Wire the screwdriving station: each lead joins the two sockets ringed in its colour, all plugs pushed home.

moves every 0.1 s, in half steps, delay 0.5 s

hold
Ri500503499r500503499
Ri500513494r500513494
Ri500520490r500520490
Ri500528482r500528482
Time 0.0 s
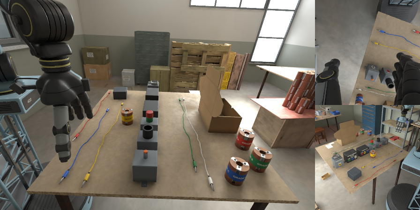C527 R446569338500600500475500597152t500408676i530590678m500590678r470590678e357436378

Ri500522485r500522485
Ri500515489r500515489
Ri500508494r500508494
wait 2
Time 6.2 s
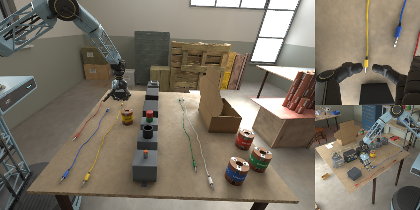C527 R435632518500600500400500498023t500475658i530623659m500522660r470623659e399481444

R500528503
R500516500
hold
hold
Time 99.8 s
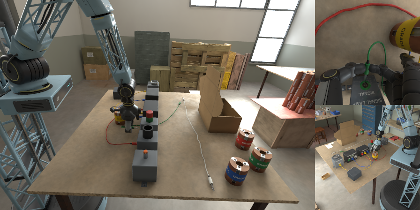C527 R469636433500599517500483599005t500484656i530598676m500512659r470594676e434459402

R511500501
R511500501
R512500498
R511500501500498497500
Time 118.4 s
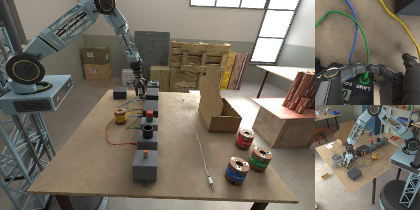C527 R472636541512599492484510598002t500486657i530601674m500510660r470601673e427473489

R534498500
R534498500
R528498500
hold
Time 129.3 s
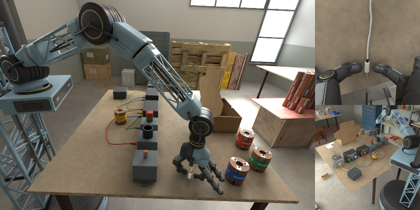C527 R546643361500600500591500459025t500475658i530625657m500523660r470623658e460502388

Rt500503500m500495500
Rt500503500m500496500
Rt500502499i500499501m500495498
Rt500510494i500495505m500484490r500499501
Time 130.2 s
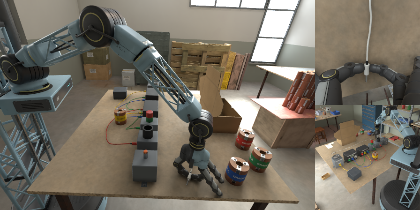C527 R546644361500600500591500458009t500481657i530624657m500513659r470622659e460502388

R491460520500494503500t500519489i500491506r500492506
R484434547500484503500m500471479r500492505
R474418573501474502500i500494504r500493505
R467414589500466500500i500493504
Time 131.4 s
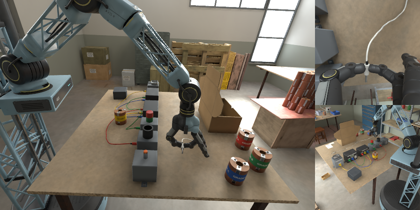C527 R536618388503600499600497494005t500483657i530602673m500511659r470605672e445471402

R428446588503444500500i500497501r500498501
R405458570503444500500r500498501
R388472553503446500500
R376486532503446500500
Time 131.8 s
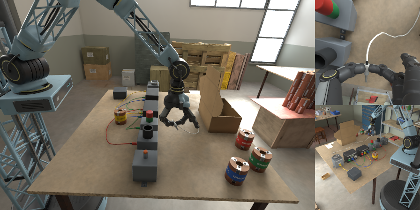C527 R528603410505600501595495532005t500483657i530599675m500511659r470603673e434458407

R372496517503446500500
R372510496503448500500
R377522474504450502500
R395538444504454502500
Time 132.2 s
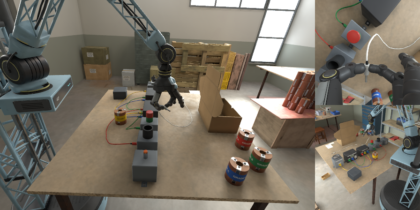C527 R511593427505600503574494567005t500483657i530595676m500511659r470599675e419446409

R412550422504456502500
R430560405504458502500
R442560398501462502500
R455558392501470502500
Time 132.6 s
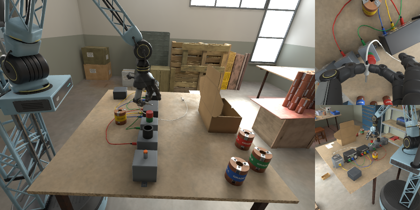C527 R484593429505600506543493590005t500483657i530595676m500511659r470598675e404438405

R468554389501480502500e503536412
R486550382500490500500e504540414
R503550381
R511560387
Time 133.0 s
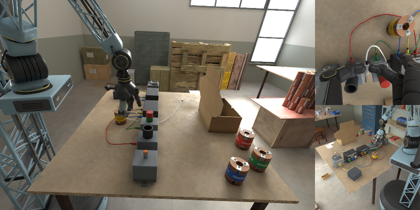C527 R467604412502600510512490599005t500483657i530595676m500511659r470598675e401440390

R516572396498500501500
R518576412
R521572431
R518550459
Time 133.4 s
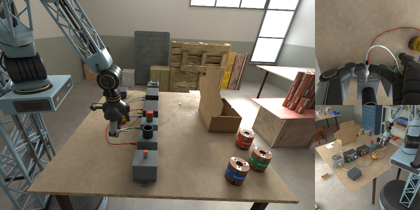C527 R462615388501599511499489599005t500483657i530595676m500511659r470598675e402448372

R516526482
R513508497
R507502499
R502502499
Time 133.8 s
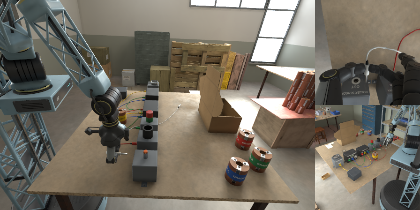C527 R465630368500599511499489599005t500483657i530595676m500511659r470598675e409462357

R500500500
hold
hold
hold
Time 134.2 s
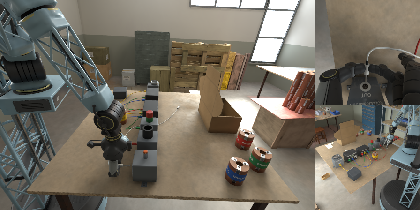C527 R468636364500599510499490599005t500483657i530595676m500511659r470598675e412466355

R503500500
R506498501
R508498501
R510498500
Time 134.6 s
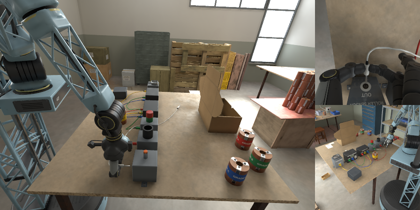C527 R468636364500599510499490599005t500483657i530595676m500511659r470598675e412465356

R510500500
R510500500
R511500501
R511498501
R510500500
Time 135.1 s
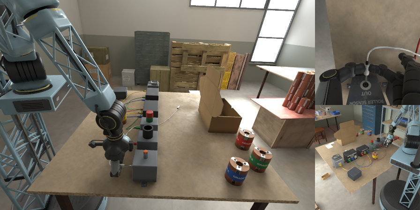C527 R470636364500599510499490599005t500483657i530595676m500511659r470598675e412466356

R510500500
R510500500499500498500
R510498500499496496500
R510498500501494494500
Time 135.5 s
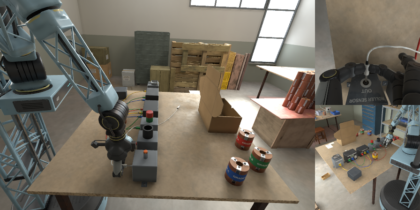C527 R472636364500599510499490599005t500483657i530595676m500511659r470598675e413467356

R510500500501492492500
R511500501500490490500
R513498503500490490500
R513498503501490492500
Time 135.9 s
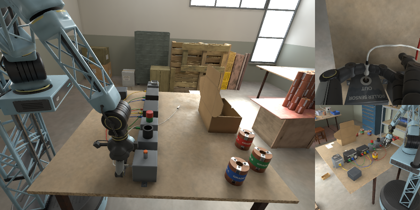C527 R474636364501600510498490600005t500483657i530595676m500511659r470598675e414467356

R511500501501492494500
R510498502501494494500
R510498502
hold
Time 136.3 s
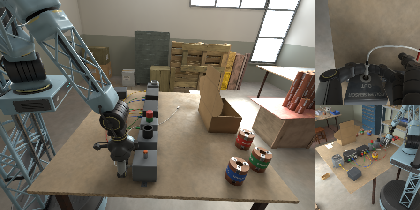C527 R476636364506599510492490599005t500483657i530595676m500511659r470598675e412467354

hold
R504498502t500510495m500483491
R503500500500500500500t500499500m500499500
R500500500m500499500
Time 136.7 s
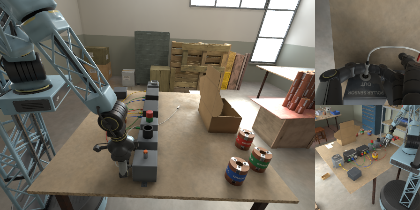C527 R477636363509599511488490599005t500483657i530595676m500511659r470598675e411468352

R496500501499498498500m500500499
R486500501500494497500t500499500m500500499
R477500501502494496500t500504499i500529482m500495497r500526482
R476500499502496496500t500512495i500524486m500482490r500521487
R482500500500496497500t500519490i500512493m500472482r500510493
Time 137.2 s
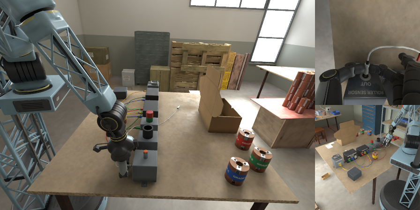C527 R477636363510599511488490599008t500482657i530595676m500513660r470598675e411467353

Rt500519489i500495503m500472481r500494504
Rt500519488i500492506m500472479
R498500501t500520488i500492505m500470477r500492505
Rt500520487i500492505r500492505
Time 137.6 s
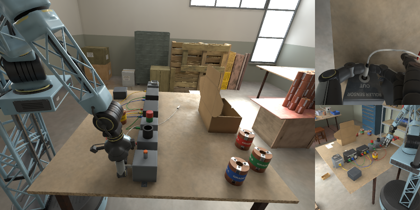C527 R473636363512599512485490598006t500483657i530615665m500512659r470615665e408467351

Rt500520487m500469476r500492505
Rt500520487i500493504r500492505
hold
R504500502
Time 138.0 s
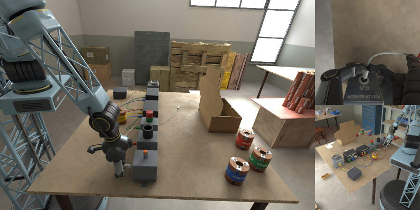C527 R473636363512599512484490598002t500485657i530609669m500510660r470609669e407466351

R513500500t500521486i500496502r500498501
R520498499
R527498501
R533498502
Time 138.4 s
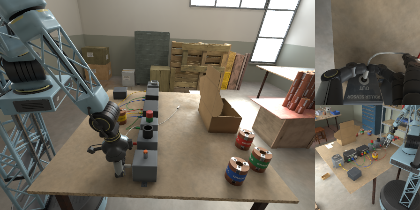C527 R473636363512599512484490598002t500485657i530601674m500510660r470600674e407466351

R533498502
R528498500t500520487i500498500m500468476r500499500
hold
hold
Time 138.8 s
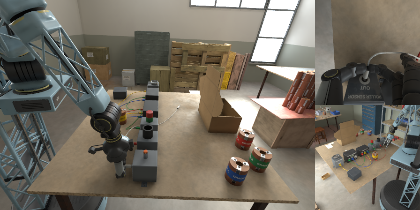C527 R475636363512599512484490598001t500486657i530598675m500510660r470598675e408467350

R511500501i500499501r500498501
R497500500
R494500499
R494500499i500499500r500499500
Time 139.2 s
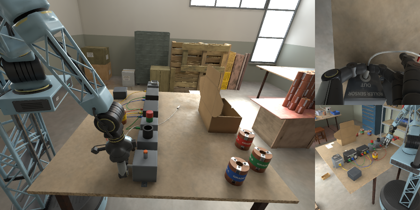C527 R476636363511599512484490598001t500486657i530596676m500511660r470597676e409468350

Rt500513491i500507496m500477483r500507496
R498500501t500500498i500520488m500496494r500520488
Rt500490501i500523486m500510499r500522486
R496500501t500489502m500513500r500519487
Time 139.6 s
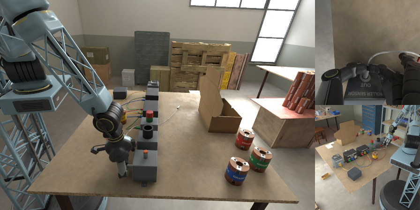C527 R476636363512599512484490598001t500486657i530595676m500510660r470595676e409467351

R494498499t500488502i500513491m500514501r500513491
Rt500494500i500509493m500507501
R497496500t500498499r500505496
R497496500m500499500
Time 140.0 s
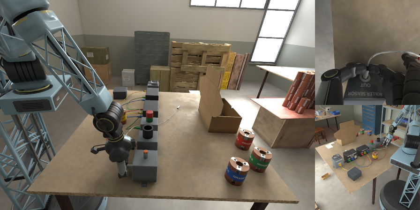C527 R476636363512599512484490598005t500484657i530610668m500512658r470611668e409467351

R497494500t500501500
R497494500
R497488500
R492476499
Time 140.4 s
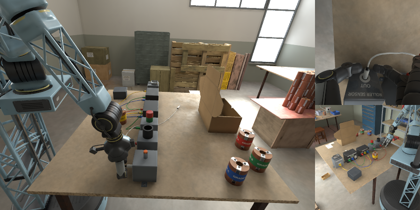C527 R475635363512599512484490598026t500474658i530624657m500524660r470623658e408467351

R486444499
R480412498
R477388498
R477378498
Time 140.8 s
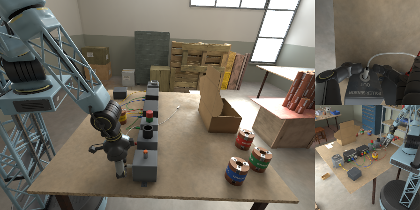C527 R474634363512599512484490598025t500475658i530625657m500523660r470625657e406466351

R479374499
R478374502
R481374502501500502500
R485374507
